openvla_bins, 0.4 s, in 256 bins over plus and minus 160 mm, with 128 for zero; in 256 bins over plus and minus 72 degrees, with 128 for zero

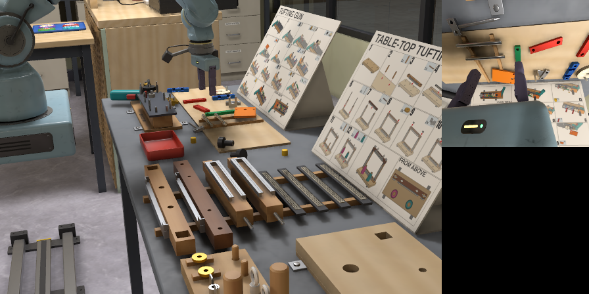R -49 -167 1606, 3 94 33, -39 -29 87, 64. Base. Camera 1218, -4 -94 -33

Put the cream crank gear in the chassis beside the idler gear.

134 106 212 127 100 118 227 128 128 128
